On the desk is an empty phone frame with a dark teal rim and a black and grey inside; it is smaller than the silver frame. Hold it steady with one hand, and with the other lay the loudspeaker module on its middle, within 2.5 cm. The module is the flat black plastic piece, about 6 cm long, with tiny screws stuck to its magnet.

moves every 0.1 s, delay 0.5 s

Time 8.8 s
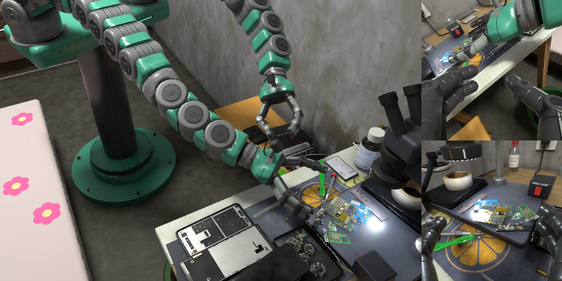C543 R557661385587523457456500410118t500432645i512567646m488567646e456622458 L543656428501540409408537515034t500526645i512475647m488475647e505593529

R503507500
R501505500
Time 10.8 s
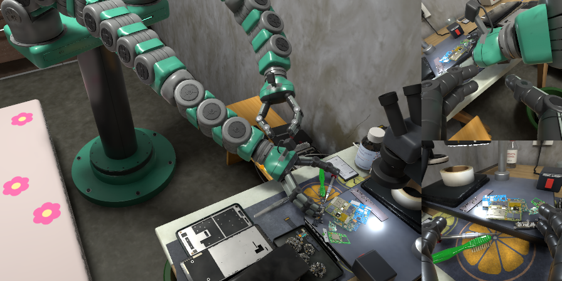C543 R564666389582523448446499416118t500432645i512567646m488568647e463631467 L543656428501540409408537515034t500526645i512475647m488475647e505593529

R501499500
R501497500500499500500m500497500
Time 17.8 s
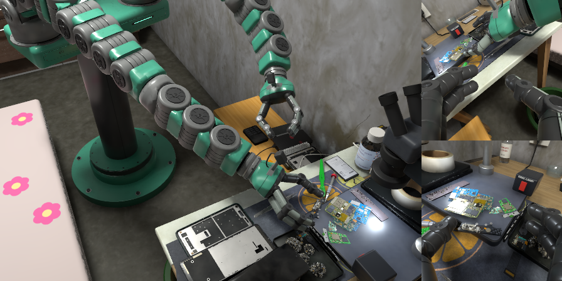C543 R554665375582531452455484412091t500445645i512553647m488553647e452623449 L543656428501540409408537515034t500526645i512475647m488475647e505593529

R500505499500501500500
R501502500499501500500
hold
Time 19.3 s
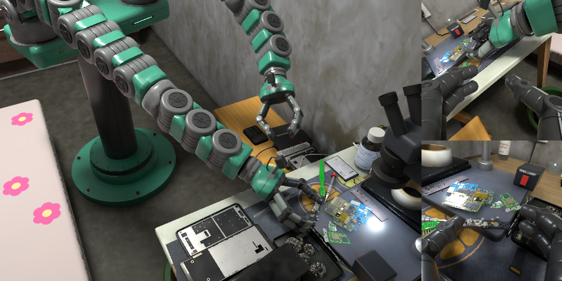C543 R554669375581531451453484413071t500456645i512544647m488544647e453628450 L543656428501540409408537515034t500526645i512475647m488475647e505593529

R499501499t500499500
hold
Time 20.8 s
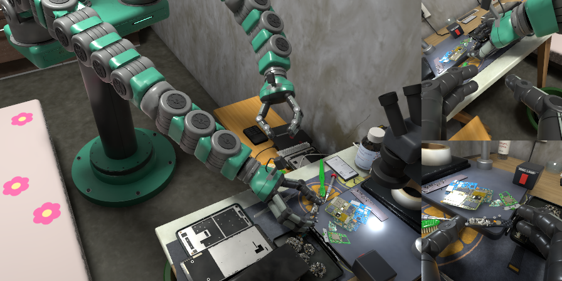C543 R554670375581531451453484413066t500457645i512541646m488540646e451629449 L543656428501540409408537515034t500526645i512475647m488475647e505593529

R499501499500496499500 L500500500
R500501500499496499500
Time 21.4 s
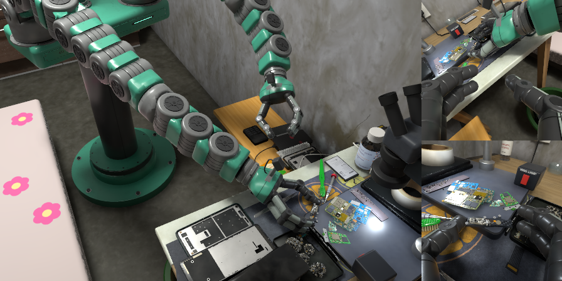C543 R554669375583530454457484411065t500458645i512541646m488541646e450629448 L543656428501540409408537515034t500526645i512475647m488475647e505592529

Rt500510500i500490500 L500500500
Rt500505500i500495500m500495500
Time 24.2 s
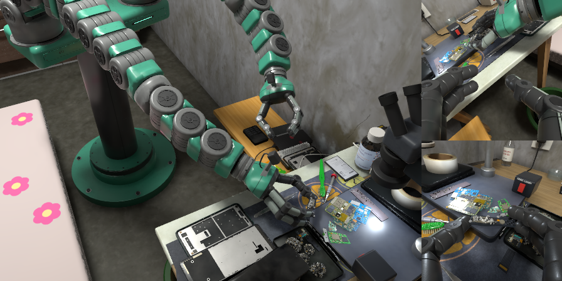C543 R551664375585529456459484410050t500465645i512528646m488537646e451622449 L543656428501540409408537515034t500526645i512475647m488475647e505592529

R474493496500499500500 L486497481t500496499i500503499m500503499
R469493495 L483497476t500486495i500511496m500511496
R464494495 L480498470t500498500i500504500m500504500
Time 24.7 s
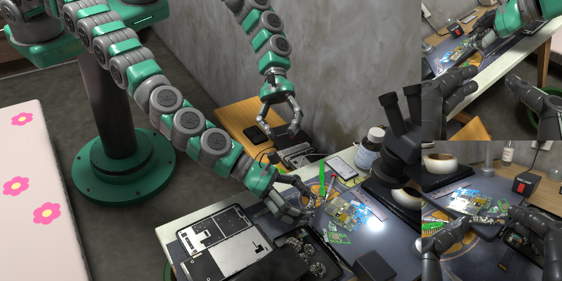C543 R550664375585529456459484410050t500465645i512528646m488537646e451621450 L543656427501540409408537515033t500525645i512475647m488475647e505592529

R459498494500499500500 L476500460t500489496i500508497m500508497
R459498494500498500500 L478504461t500499500i500501500m500501500
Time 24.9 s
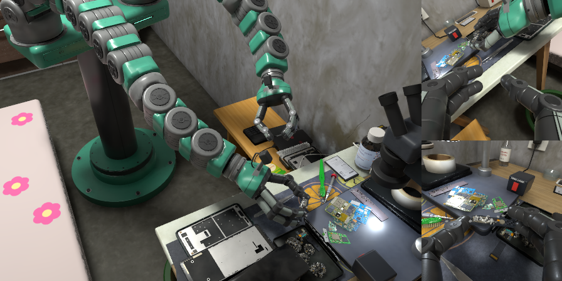C543 R545663374585529456459484410049t500465645i512528646m488537646e449619451 L540655423501540409408537516020t500519645i512482647m488482647e503592526

R459502494 L478508462t500492497i500507498m500507498
R462504494 L480508462t500505503i500497502m500497502
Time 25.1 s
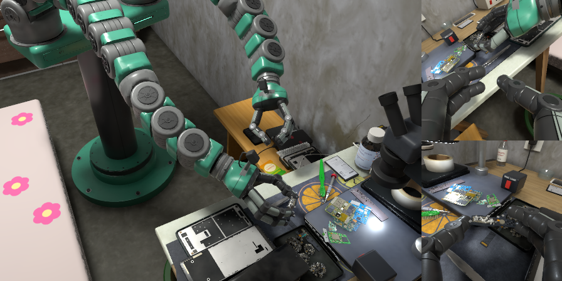C543 R538661373585529456459484410049t500465645i512528646m488537646e446615451 L536655417501541409408537516011t500514643i512486645m488486645e500593521

R466504495 L481509464t500504502
R470505495 L483513468
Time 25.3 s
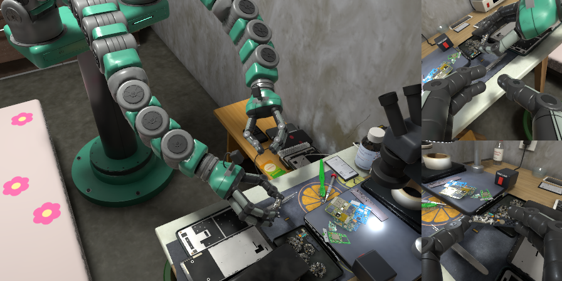C543 R529661372585529456459484410049t500465645i512528646m488537646e441612451 L531655409500541409409537516014t500516645i512485646m488485646e496594515

R473507496500498501500 L485512470
R478509496 L488515476
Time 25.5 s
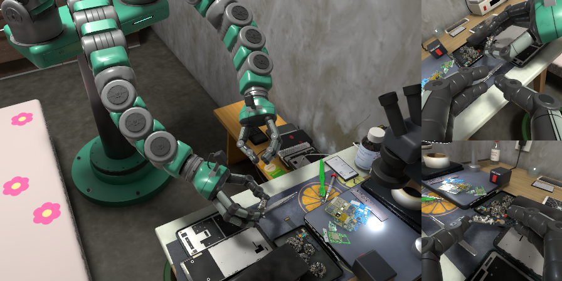C543 R521660371586528457460484410049t500465645i512528646m488537646e435609449 L527656401500541409408537516004t500510643i512489645m488489645e492597509

R482509497e485501490 L490517480
R487509498e488499490 L493514485
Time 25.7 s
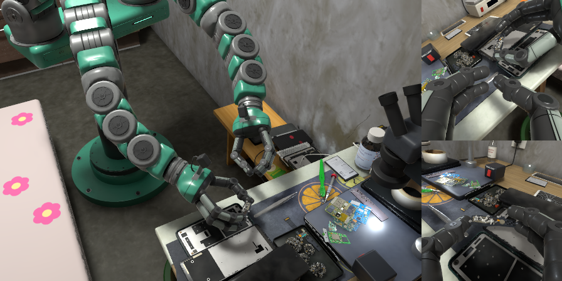C543 R513661370586529457460484410049t500465645i512528646m488537646e429608448 L522657393501541409409537516003t500510643i512490645m488490645e489601504

R491507499e491499491 L495515490
R494507499 L499514494
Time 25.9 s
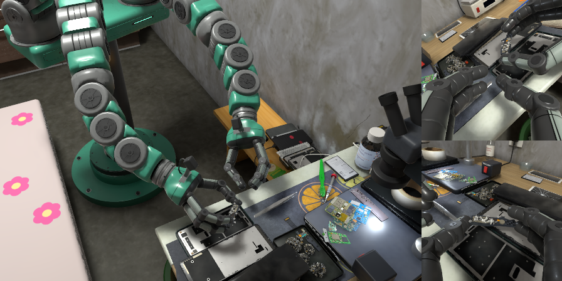C543 R507661369586529458461484410049t500465645i512528646m488537646e425607447 L519660387500541409409537516010t500514645i512487647m488487647e487606499

R494507499 L499510496
R495508499 L501506498
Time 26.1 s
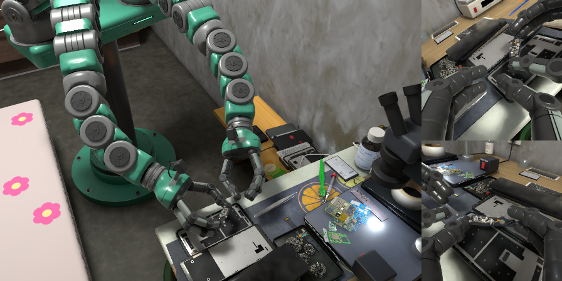C543 R502663368586529458462483409049t500466645i512528646m488537646e422608446 L516663382501541409408537516011t500515646i512486647m488486647e487611496

R497507499
R499505499
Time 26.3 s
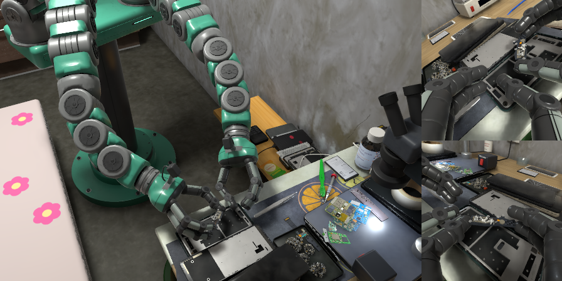C543 R499665368586529458462484409049t500465645i512528646m488537646e419608444 L514666378501541409408537516012t500515646i512486647m488486647e486616495

R499503499
R499502500 Lt500503501
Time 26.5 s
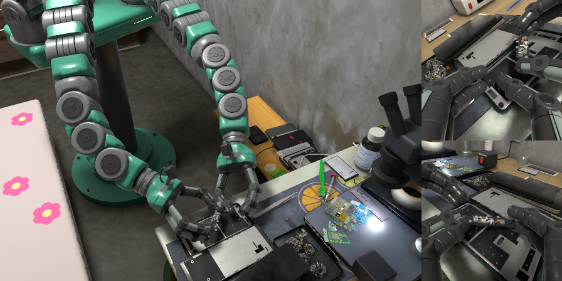C543 R498666368586529459462483409049t500465645i512528646m488537646e418608443 L513669377501541409409537516012t500515646i512486647m488486647e487620494

hold
hold
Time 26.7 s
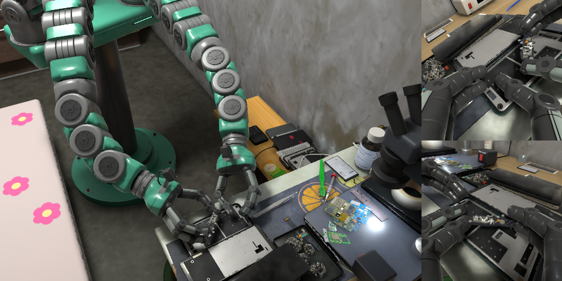C543 R497668368586529459462484409049t500465645i512528646m488537646e418609443 L514669376501540408408537515010t500514645i512486647m488486647e487622494

Lt500504501
Rt500504499m500493499
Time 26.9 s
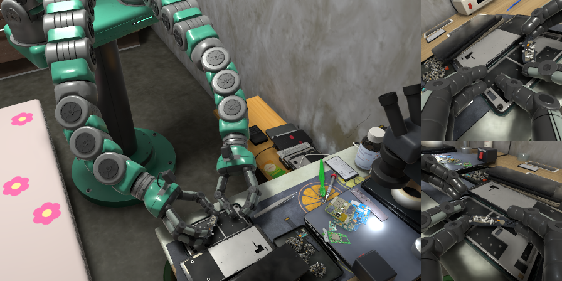C543 R496669367586529459462484409049t500465645i512528646m488537646e418611443 L514669376501540408408537515010t500513645i512486647m488486647e487622494

Rt500501500m500498500
Rt500499500i500501500m500501500 Lt500504502
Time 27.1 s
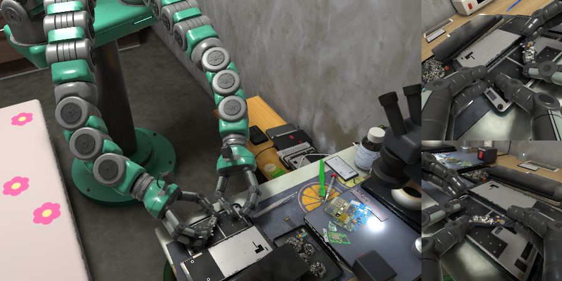C543 R496670367586529459462484409049t500466645i512528646m488537646e418611443 L514669376501540408408537515010t500513645i512486647m488486647e487622494

Rt500498500i500502500m500501500
Rt500498500i500503500m500501500 Lt500505502
Rt500497500i500503500m500502500
Rt500493500i500508500m500505500
Rt500489500i500512501m500508500 Lt500505502
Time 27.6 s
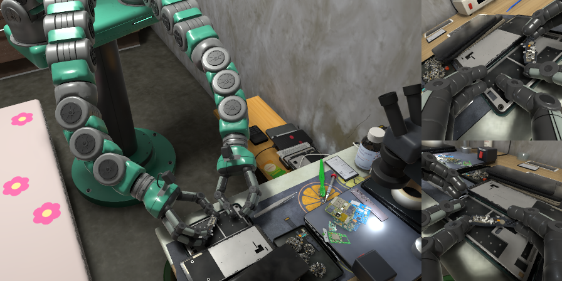C543 R496670367586529459462484409050t500466645i512528646m488538646e418611443 L514669376501540408408537515010t500514645i512486647m488486647e487622494

Rt500488500i500511501m500505500
Rt500489500m500501500 Lt500506502
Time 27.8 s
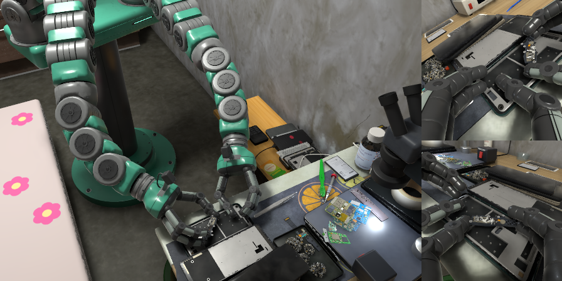C543 R496670367586529459462484409051t500465645i512528646m488539647e418611443 L514669376501540408408537515011t500514645i512486647m488486647e487622494

Rt500491500m500498500
R501502500500499500500t500492500i500502500m500497500
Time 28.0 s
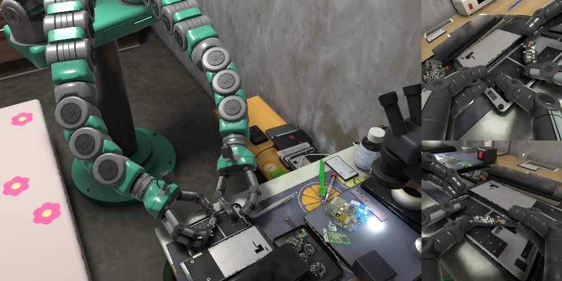C543 R496670367586529459462484409053t500465645i512530646m488540647e418611443 L514669376501540408408537515011t500514645i512486647m488486647e487622494

R501501500
R500494501t500494501
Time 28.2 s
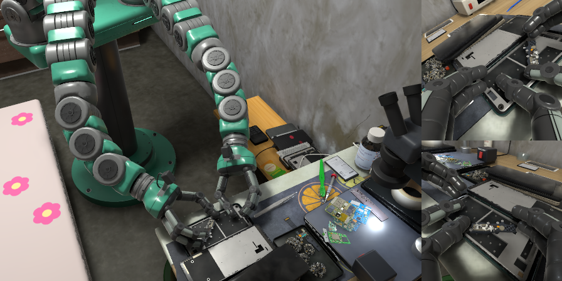C543 R496670367586529459462484409060t500462645i512535646m488543647e418611443 L514669376501540408408537515011t500514645i512486647m488486647e487622494

R499485502t500496501 Lt500506502
R494476504t500502501
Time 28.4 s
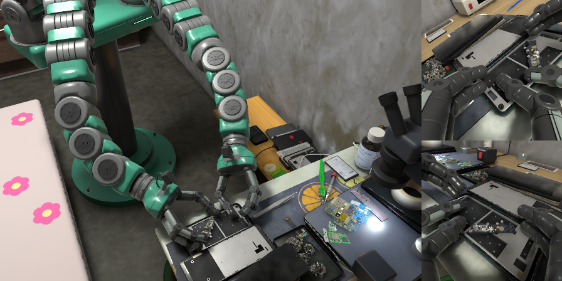C543 R496669367586529459462484409069t500457645i512541647m488546647e418611443 L514669376501540408408537515011t500514645i512486647m488486647e487622494

R488473506t500503500i500503500m500503500e478465496 L499503501
R482473509e469460491 L499497502
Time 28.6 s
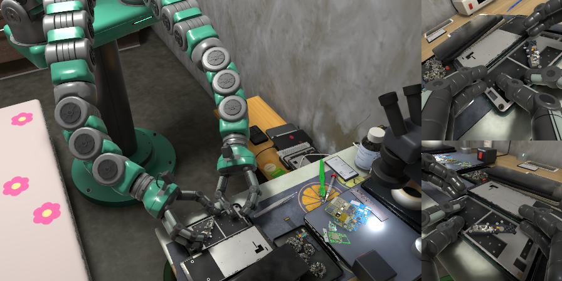C543 R496669367587529459462484409071t500455645i512542647m488544647e417611443 L514669376501540408408537515011t500514645i512486647m488486647e487622494

R478474510e463462491 L499488503
R477477512e462467491 L500477508
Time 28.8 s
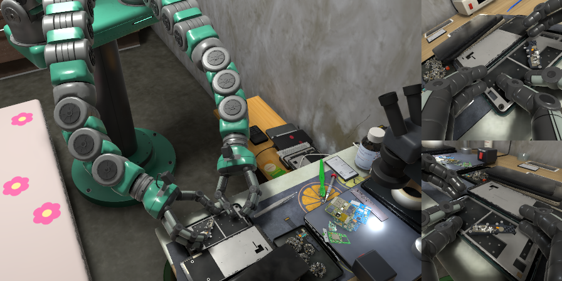C543 R496669367587529460463485409075t500451645i512543647m488543647e417610442 L514669376501540408408537515011t500515645i512486647m488486647e487622494

R477482511e464473493 L501471514t500500499i500497500m500497500
R481488510e471480494 L499470519t500504499i500492500m500492500
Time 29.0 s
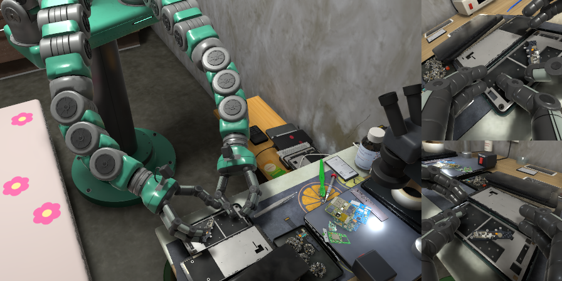C543 R495664368587529459462484409076t500450646i512543647m488543647e415605443 L514669376501540408408537515011t500515645i512486647m488486647e487622494

R487491507e480486495 L500474525i500491500m500491500
R492496504 L499477527t500504499
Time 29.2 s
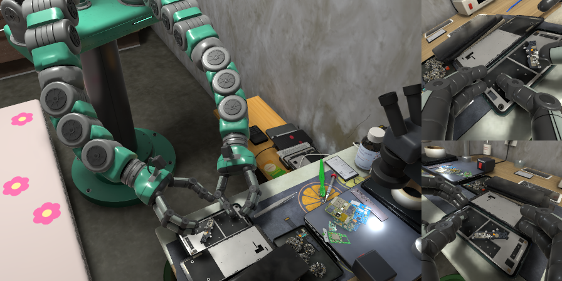C543 R491659369586529458462484409075t500452646i512544647m488545647e409598441 L514669376501540408408537515013t500516646i512486647m488486647e487621494

R497499501 L498482526
L498489521
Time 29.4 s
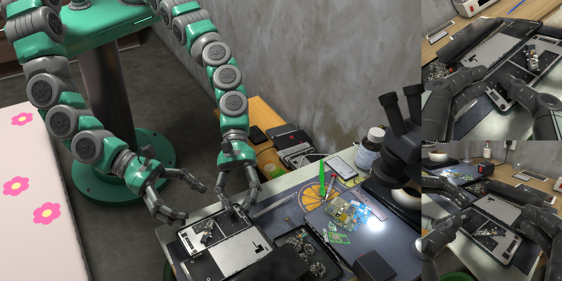C543 R487654372586528458462484409076t500452646i512545647m488546647e401591440 L514665378501540408408537515016t500520647i512486647m488486647e486616495

L499491515
L499496508
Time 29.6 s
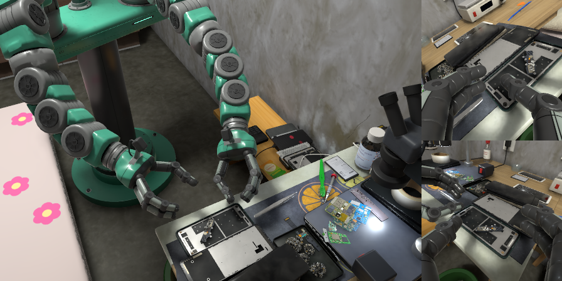C543 R482651374586529458462484409076t500452646i512545647m488546647e395587440 L514659382501540408408537515019t500520646i512484647m488484647e484607496

hold
hold
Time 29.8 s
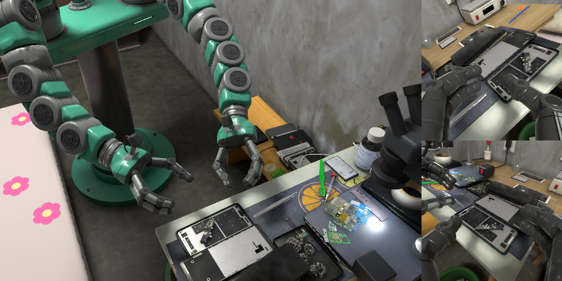C543 R481650375586529459462484409076t500452646i512545647m488546647e393585439 L514654387502539408408538514028t500523646i512478647m488478647e483599500

hold
hold
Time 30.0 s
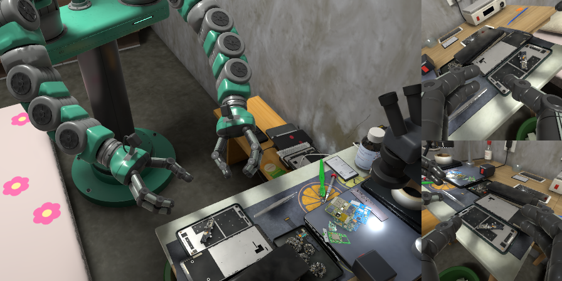C543 R481650375587529459463484409076t500452646i512545647m488546647e393585439 L514651392502540408408537514030t500524645i512477647m488477647e483594504

R500500500
hold
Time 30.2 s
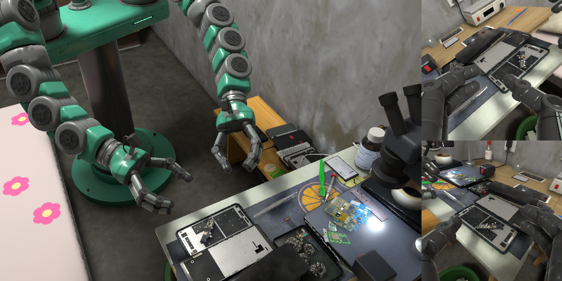C543 R481650375587529460463484409076t500452646i512545647m488546647e392585439 L514650394502540408408537515030t500524645i512477647m488477647e484592505

hold
hold
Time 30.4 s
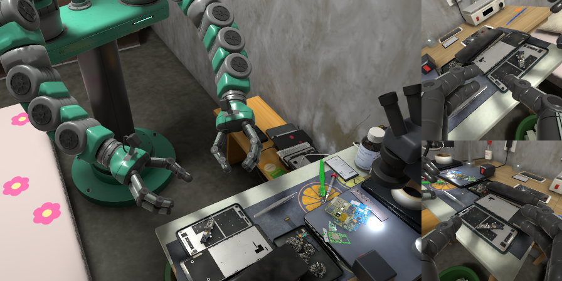C543 R480650375587529460463484409076t500452646i512545647m488546647e392585439 L513651394501540408408537515030t500524645i512477647m488477647e484592505

hold
hold
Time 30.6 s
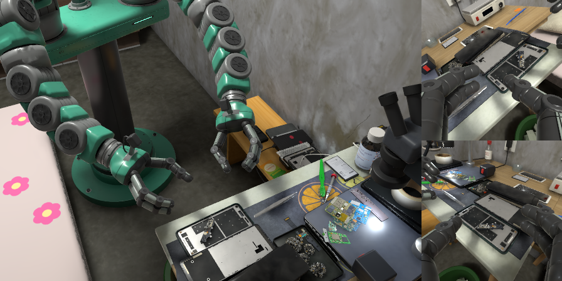C543 R480650375587529460463484409076t500452646i512545647m488546647e392585439 L513650394501540409408537515030t500524645i512477647m488477647e484592505

hold
hold
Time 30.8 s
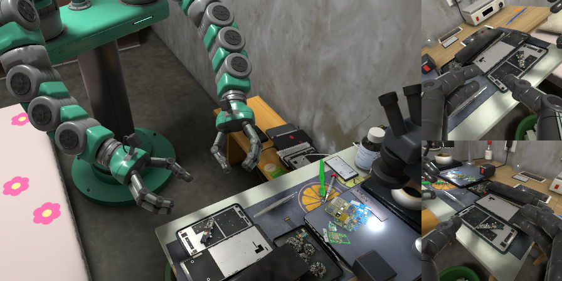C543 R480650375587529460463484409076t500452646i512545647m488546647e392585439 L514650394501540409408537515030t500524645i512477647m488477647e484592505

hold
hold
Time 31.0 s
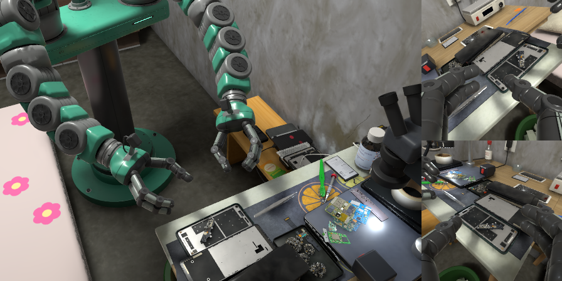C543 R480650375587529460463484409076t500452646i512545647m488546647e392585439 L514650394501540409408537515030t500524645i512477647m488477647e484592505

hold
hold
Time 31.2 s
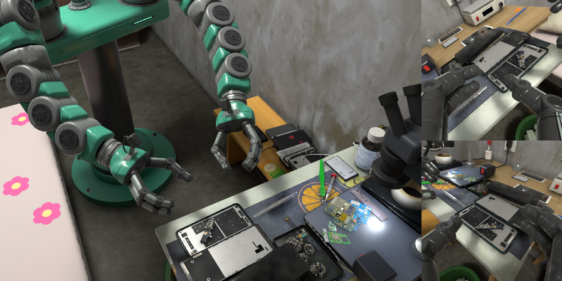C543 R480650375587529460463484409076t500452646i512545647m488546647e392585439 L514650394501540409408537515030t500524645i512477647m488477647e484592505

done
